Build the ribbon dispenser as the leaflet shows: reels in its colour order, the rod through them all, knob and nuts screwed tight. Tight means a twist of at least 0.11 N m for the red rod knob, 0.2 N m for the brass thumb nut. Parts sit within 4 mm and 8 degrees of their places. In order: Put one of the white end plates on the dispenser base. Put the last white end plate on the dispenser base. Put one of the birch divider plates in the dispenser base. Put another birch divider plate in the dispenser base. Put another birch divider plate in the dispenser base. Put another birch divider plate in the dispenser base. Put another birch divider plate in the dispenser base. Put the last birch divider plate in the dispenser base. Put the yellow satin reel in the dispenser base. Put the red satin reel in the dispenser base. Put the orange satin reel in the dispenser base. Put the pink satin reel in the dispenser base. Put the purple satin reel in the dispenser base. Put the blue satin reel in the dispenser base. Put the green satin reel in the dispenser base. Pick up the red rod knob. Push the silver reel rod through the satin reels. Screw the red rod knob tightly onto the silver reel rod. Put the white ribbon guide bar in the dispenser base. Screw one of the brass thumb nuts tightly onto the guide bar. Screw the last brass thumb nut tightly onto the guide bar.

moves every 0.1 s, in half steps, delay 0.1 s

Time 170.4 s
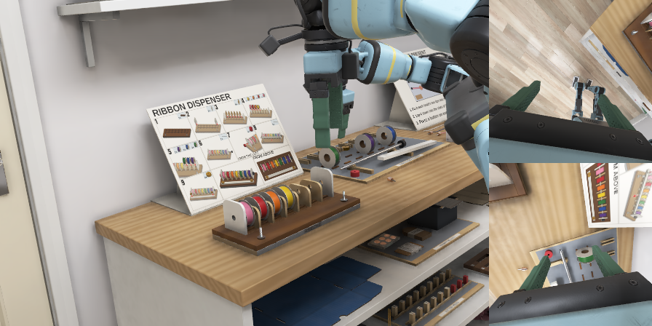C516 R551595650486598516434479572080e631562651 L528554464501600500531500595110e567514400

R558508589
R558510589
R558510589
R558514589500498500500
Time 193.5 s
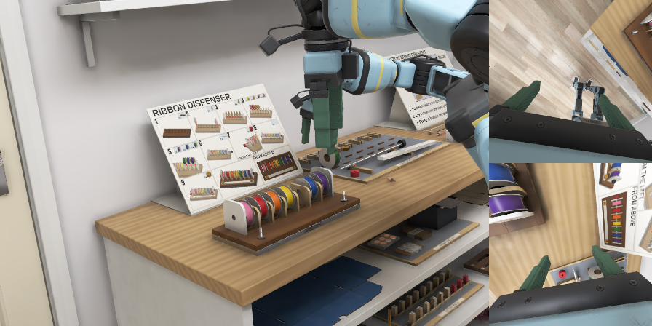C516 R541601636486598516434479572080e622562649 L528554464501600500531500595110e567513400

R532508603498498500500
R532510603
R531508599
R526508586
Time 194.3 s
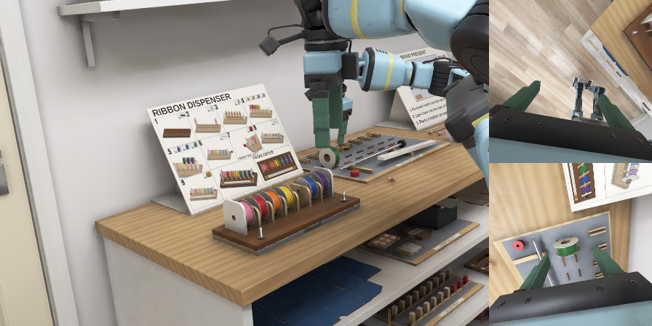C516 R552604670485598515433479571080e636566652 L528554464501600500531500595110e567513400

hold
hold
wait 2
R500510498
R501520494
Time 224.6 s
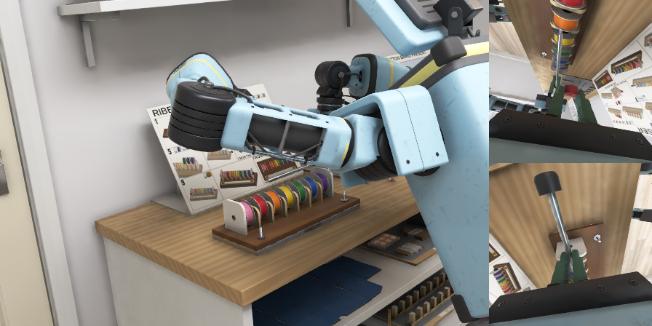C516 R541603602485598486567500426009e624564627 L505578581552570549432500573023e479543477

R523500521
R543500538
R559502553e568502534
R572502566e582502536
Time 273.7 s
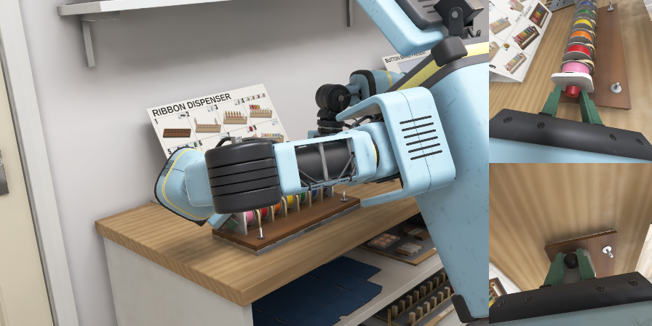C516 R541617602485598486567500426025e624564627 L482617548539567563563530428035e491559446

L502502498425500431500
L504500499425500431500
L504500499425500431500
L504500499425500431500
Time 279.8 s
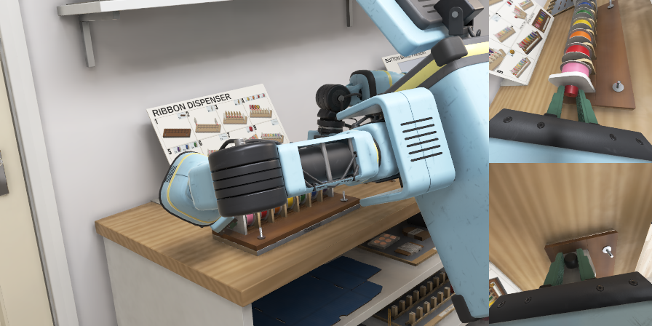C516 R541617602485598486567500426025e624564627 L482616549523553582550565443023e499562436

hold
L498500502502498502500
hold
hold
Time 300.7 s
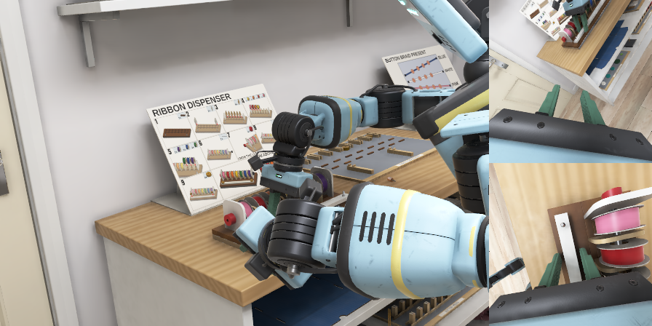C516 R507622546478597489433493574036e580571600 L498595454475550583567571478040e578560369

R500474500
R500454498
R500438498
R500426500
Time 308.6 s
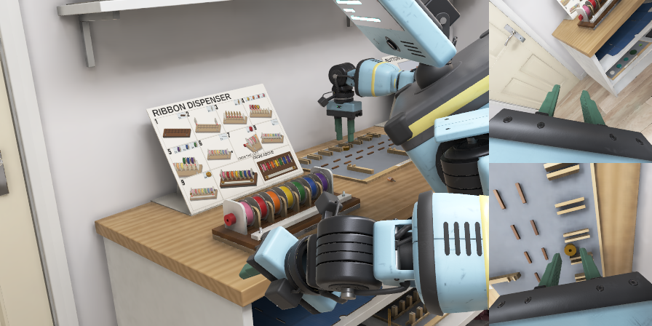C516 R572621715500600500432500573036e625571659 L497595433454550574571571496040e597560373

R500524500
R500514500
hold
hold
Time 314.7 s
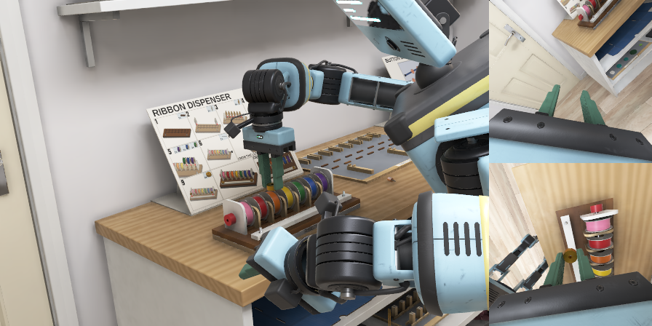C516 R503600542501600500432501573025e543557608 L497595433454550574571571496040e597561373

R480560485500500502500
R492560497
R498544500
R500530500
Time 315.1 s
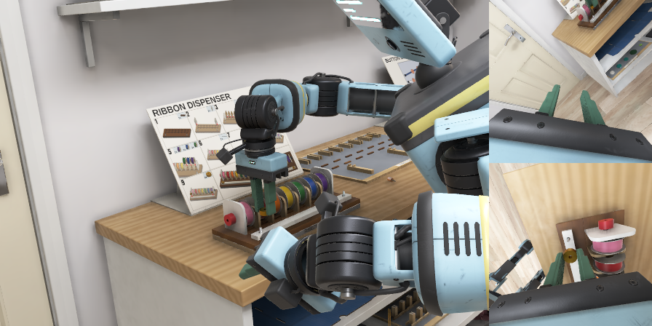C516 R501612540500600500432500573025e542563606 L497595433454550574571571496040e597561373

R502514500
hold
R500500502
hold
hold
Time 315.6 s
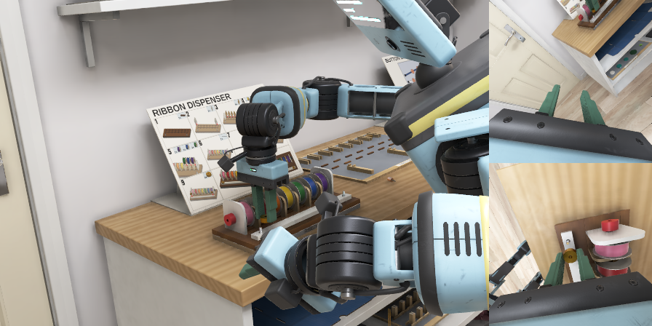C516 R501614540500600500432500573025e542564606 L497595433454550574571571496040e597561373

hold
R493500493
R488502486500500502500
R482504481
R482504483499500504500
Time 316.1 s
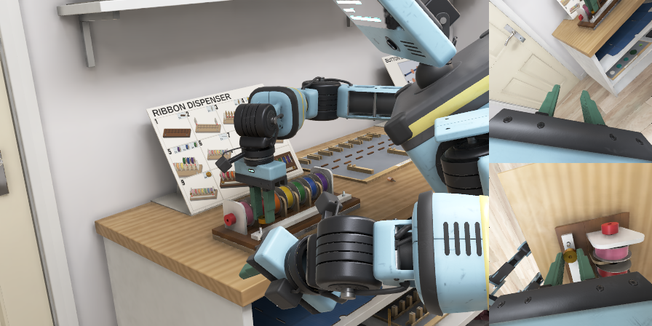C516 R499614539500600500432500573025e541564604 L497595433454550574571571496040e597561373

R489506490
R498506498
R502506500
R502506502
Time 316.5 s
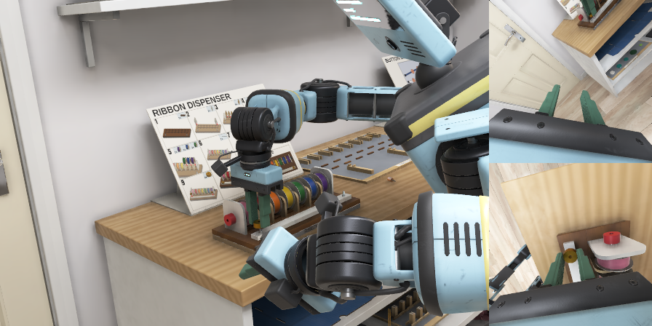C516 R497616537498600499432499573025e540565602 L497595433454550574571571496040e597561373

R502506502
R500506500
R500506500
R500506500
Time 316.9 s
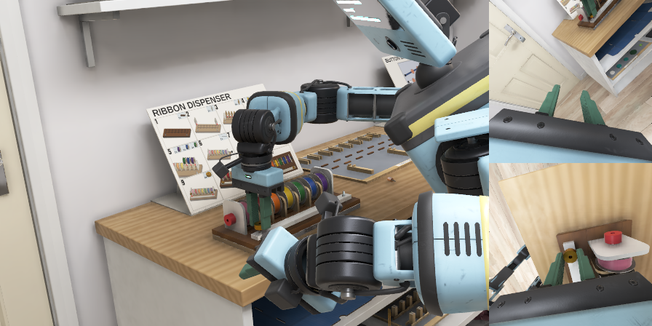C516 R497617537498600499432499573025e540565602 L497595433454550574571571496040e597561373

hold
hold
hold
R500502500500546500500
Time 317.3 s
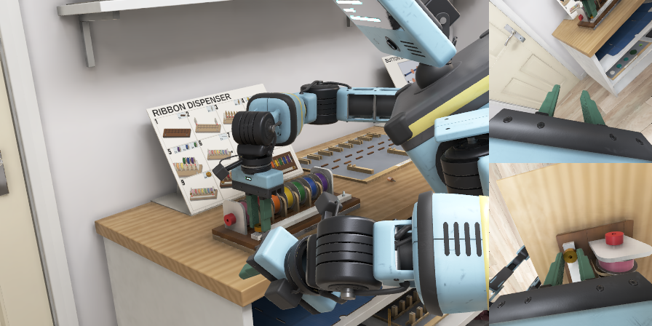C516 R497618537498600499432499573025e540566602 L497595433454550574571571496040e597561373

R500504498498590500500e500496500
R500504498498608500500
R498500500498610500500
R498500500498610500500
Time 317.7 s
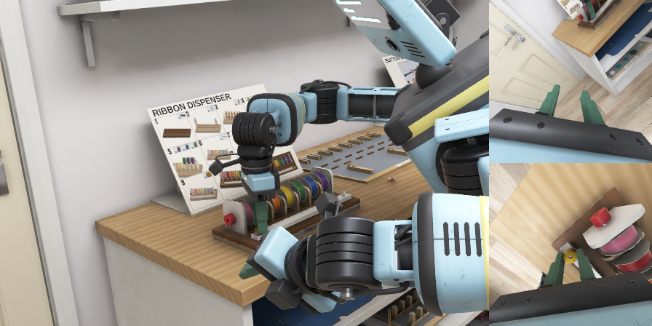C516 R497618537498600499499501600025e540565602 L497595433454550574571571496040e597561373

R498500500498610500500
R498500500498610500500
R498500500498608500500
R498500500498610500500e500488498
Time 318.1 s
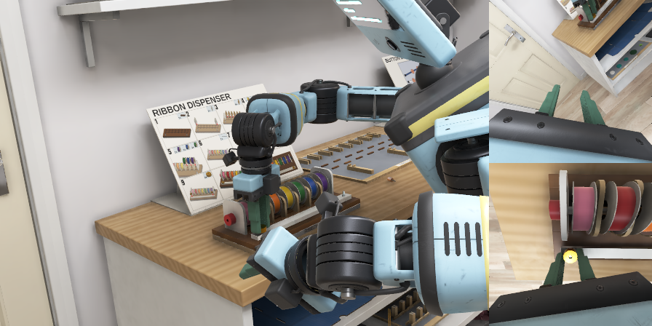C516 R497618537498600500572501569025e540565602 L497595433454550574571571496040e597561373

R498500500498610500500
R498500500498610502500
R498500500498604502514
R498500500498566500508
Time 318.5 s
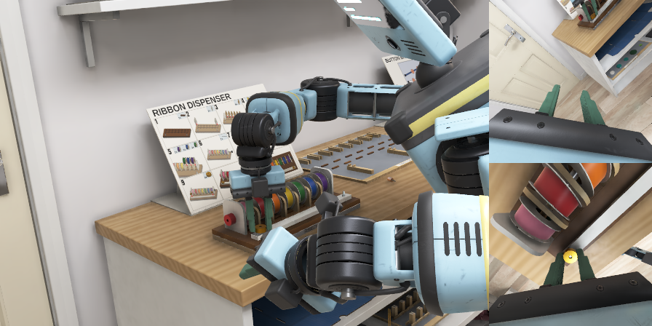C516 R497618536498600500600502496035e540563602 L497595433454550574571571496040e597560373

R498500500498518500500
R500500500500458500500
R502498500502410502500
R502498500502388502500
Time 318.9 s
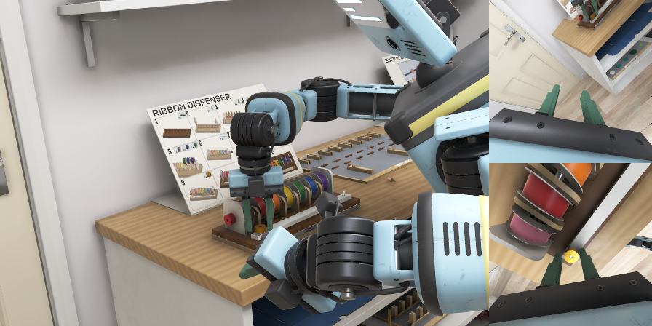C516 R497618536498600500598502519033e540563602 L497595433454550574571571496040e597560373

R500498500500384500500
R500500500500384500500
R500500500502384500500
R502500500502384500500
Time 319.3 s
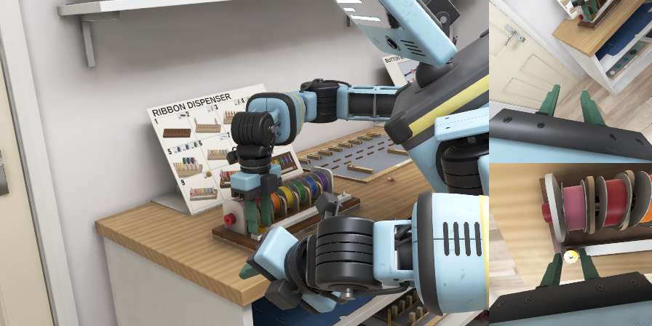C516 R497618537498600499549501587033e540565602 L497595433454550574571571496040e597560373

R500500500502384500500
R500500502500384502500
R500500500500384502500
R500500500502384500500e500498500
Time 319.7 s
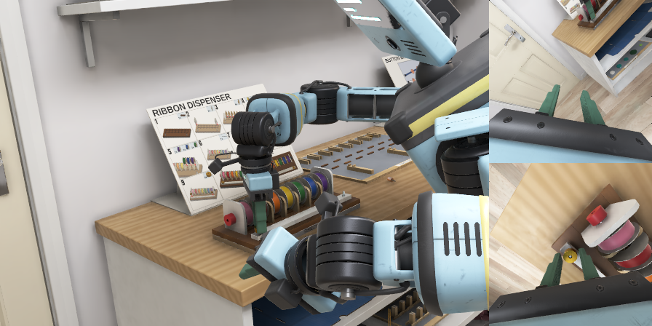C516 R497618537498600499465500594033e540566602 L497595433454550574571571496040e597560373

R500500500502384500500
R500500500502384500500
R500500500500384500500
R500500500500384500500
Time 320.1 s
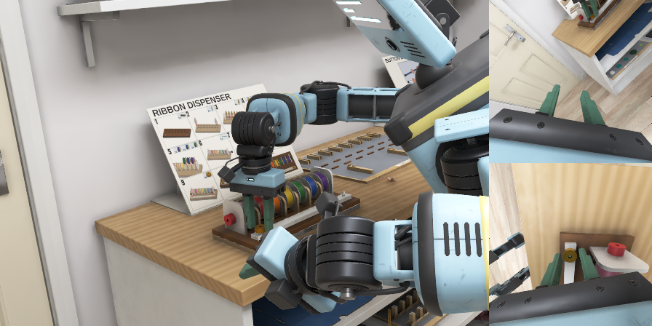C516 R497618537498600499406499534033e540566602 L497595433454550574571571496040e597561373

R498500502502386500500
R500500500502384500500e500494498
R500500500500382500500
R500500500500384500500
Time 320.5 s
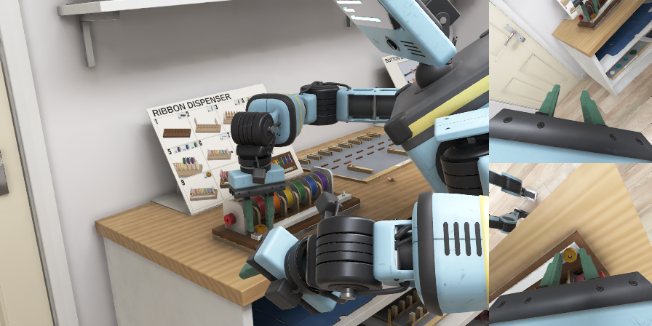C516 R497618537498600499413498450033e540566602 L497595433454550574571571496040e597560373

R500502500502384500500
R498500500502384502500
R498500500500384500500
R500500500500386500500
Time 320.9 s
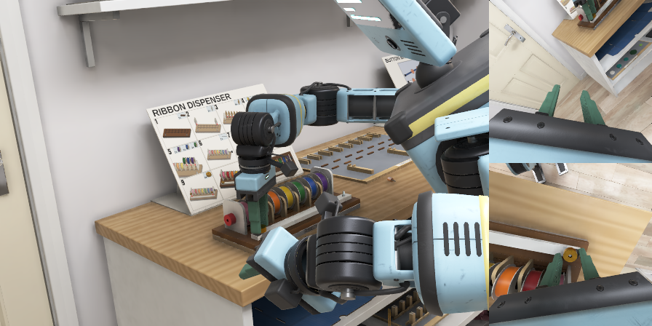C516 R497618537498600499482499402033e540567602 L497595433454550574571571496040e597560373

R500500498502384500500
R500500498502384502500
R500500498502392500479
R500500500500430500500
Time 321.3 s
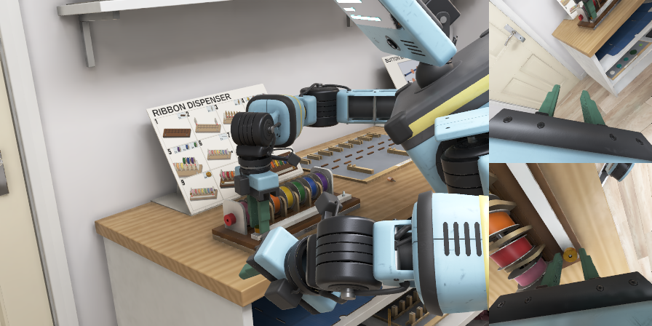C516 R497618536498600499562501421024e540567602 L497595433454550574571571496040e597560373

R500500502500472500500
R500500502500492500500
R498500502500504500500
R498500502500546500500
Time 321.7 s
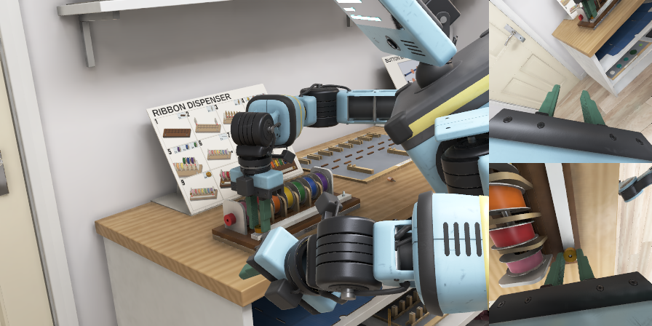C516 R497618536499600499571500429023e540568602 L497595433454550574571571496040e597560373

R498500502500592500500e500492500
R500500502500614500500
R500500502498618500500
R500500502498618500500
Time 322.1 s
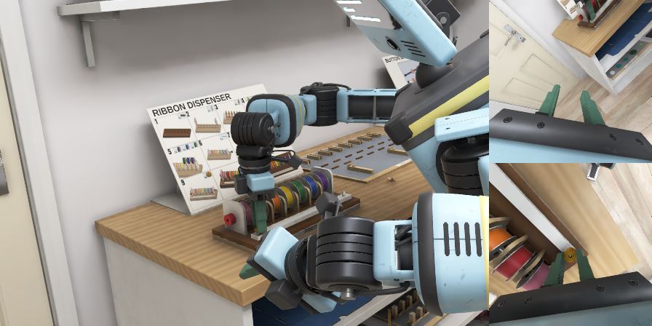C516 R497618537498600499502500400023e540567602 L497595433454550574571571496040e597561373

R500500500498616500500
R500500500498616500500
R500500500498616500500
R500500500498616500500
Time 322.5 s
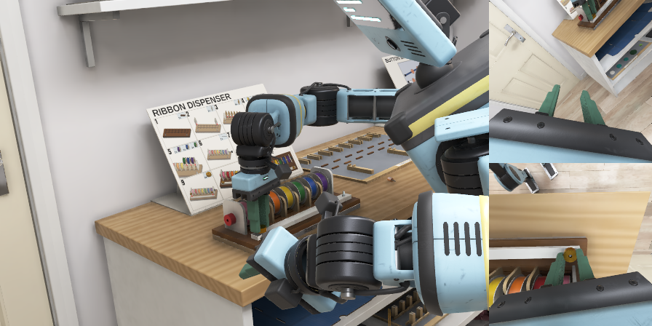C516 R497618537498600500433499426023e540567602 L497595433454550574571571496040e597561373

R500500500498616500500
R500500500498618500500e500492500
R498500498498618502500
R498500498498616502500
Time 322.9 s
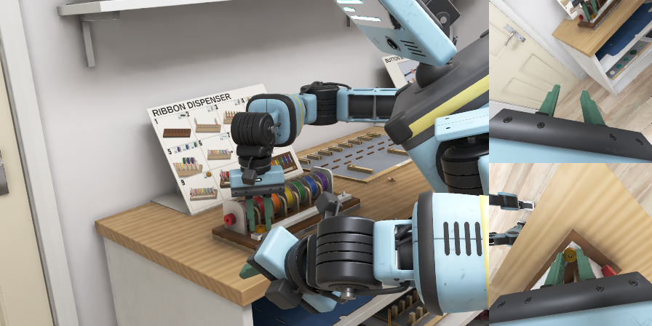C516 R497618537498600500401498515023e540566602 L497595433454550574571571496040e597560373

R498500498498616500500
R498500498498616500500
R498500498498616502500
R496500497498616502500
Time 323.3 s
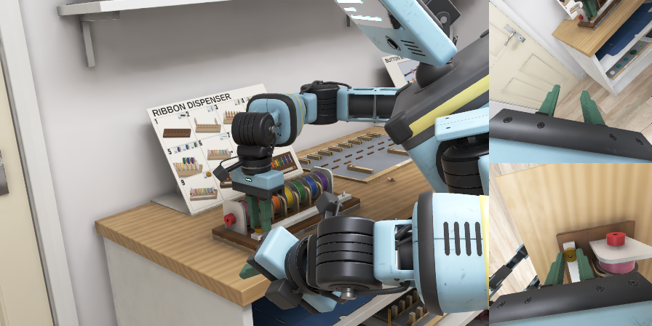C516 R498618537498600500447499585023e540566602 L497595433454550574571571496040e597560373

R496500499498616500500
R496500499498616500500
R496500499498618500500e500492500
R496500499498618502500
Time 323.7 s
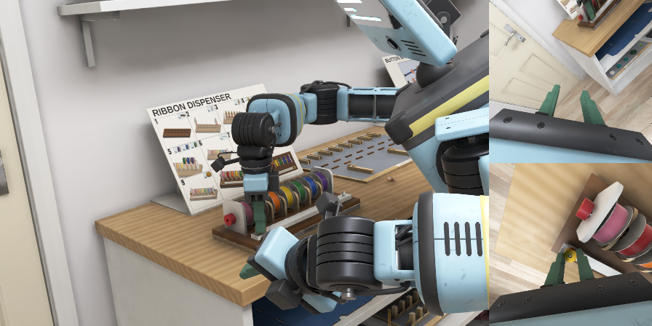C516 R498618536499600500531501595023e540565602 L497595433454550574571571496040e597561373

R496500499498616502500
R496500501498616502500
R496500501500616500500
R496500501500618500500
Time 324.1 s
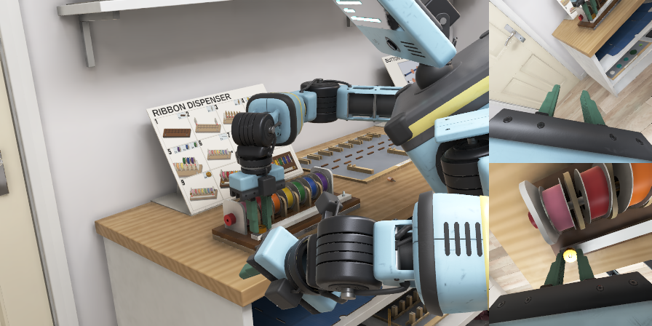C516 R497618536499600499593501538023e540564602 L497595433454550574571571496040e597561373

R496500501500610500500
R498500502500568500500
hold
R498500502500504500500
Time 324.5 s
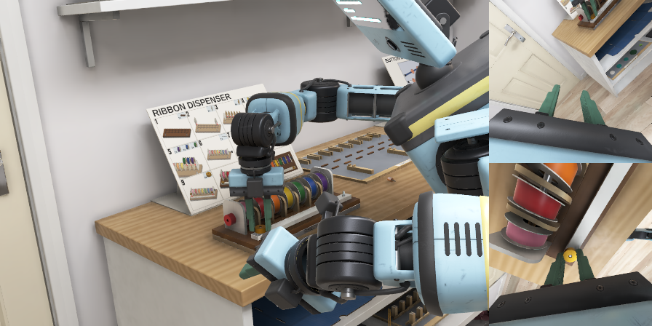C516 R497618536499600500599501487023e540564602 L497595433454550574571571496040e597561373

hold
hold
R498500502500500502515
R498500502500494502510
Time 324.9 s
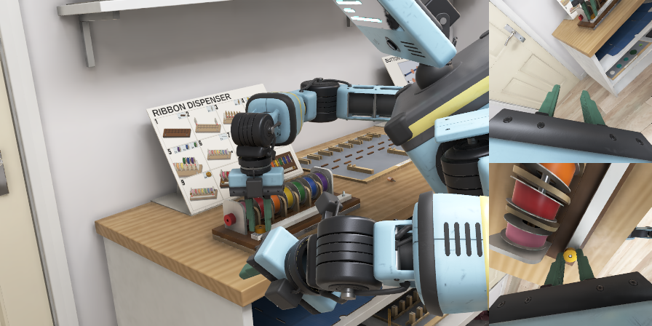C516 R497618536498600500599502486029e540564602 L497595433454550574571571496040e597561373

R500500502500454500500
R500500500500410500500
R500500500502388500500
R502502500502384500500e502498502
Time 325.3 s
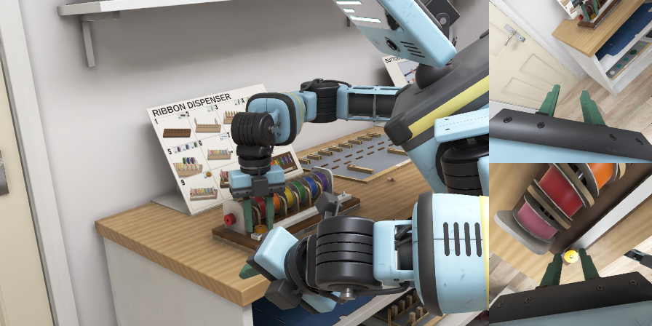C516 R497618537498600499592502540033e540565602 L497595433454550574571571496040e597561373

R502502498502384500500
R500500500502384500500
R500500500500384500500
R500500502500384500500
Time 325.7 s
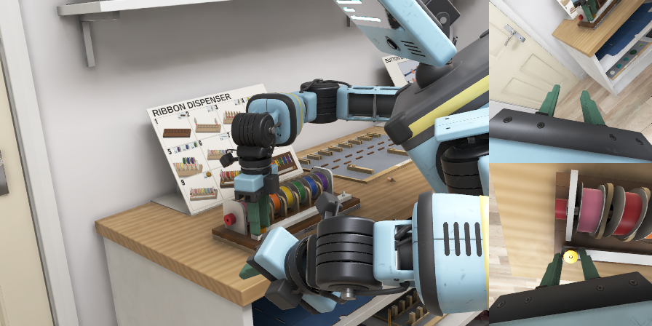C516 R497618536498600499529501596033e540565602 L497595433454550574571571496040e597561373

R500500502502384500500
R500500500502384502500
R500500498500382502500
R500500500500384500500
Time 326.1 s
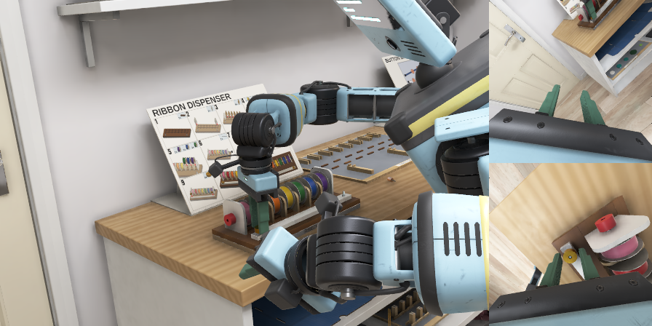C516 R497618537498600499446499584033e540566602 L497595433454550574571571496040e597561373

R500500502502384500500
R500500500502384500500e502496502
R500500500502384500500
R500500500502384500500
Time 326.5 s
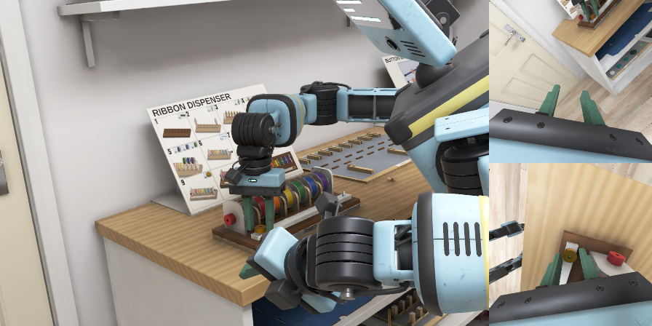C516 R497618537498600500401498513033e540566602 L497595433454550574571571496040e597561373

R500500500500384500500
R500500500500384500500
R498500500502384500500
R498500500502384500500
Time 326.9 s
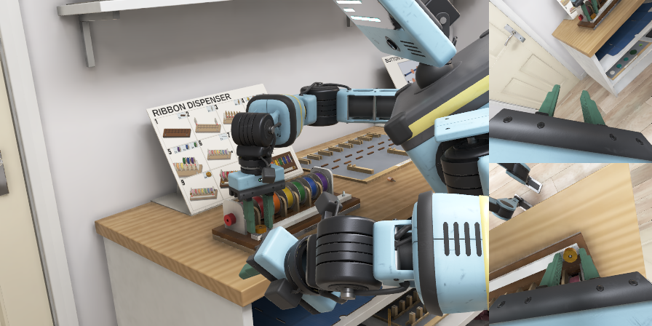C516 R497618537498600499426498433033e540567602 L497595433454550574571571496040e597561373

R500500500502382500500
R500500500500384500500
R500500500500386500500e500494500
R498500500502384500500
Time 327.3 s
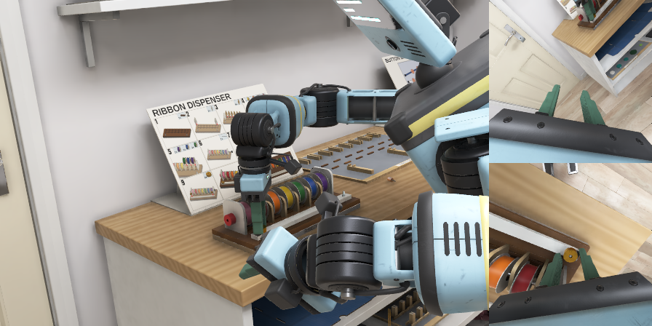C516 R497618537499600499503499400033e540567602 L497595433454550574571571496040e597561373

R500498498502382502500
R500500498500390500479
R500500500500430500500
R500500500500472500500
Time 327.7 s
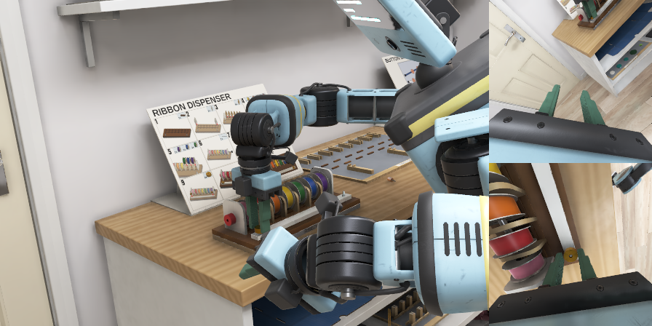C516 R497618536499600499569500428023e540567602 L497595433454550574571571496040e597561373

R500500502502492500500
R500500502502504500500
R500500502500546500500
R498500502500592500500
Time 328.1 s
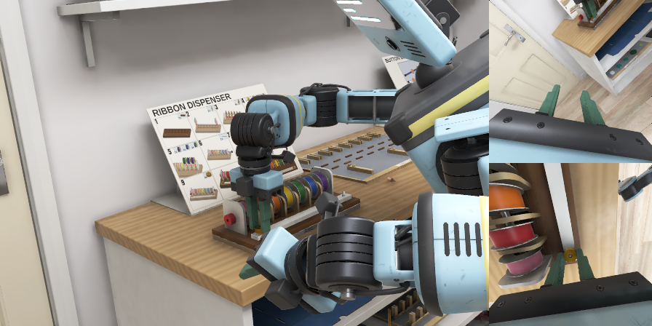C516 R497618536499600499562500421023e540567602 L497595433454550574571571496040e597561373

R500500502500614500500
R500500502498616500500
R500500502498616500500
R500500502498616500500
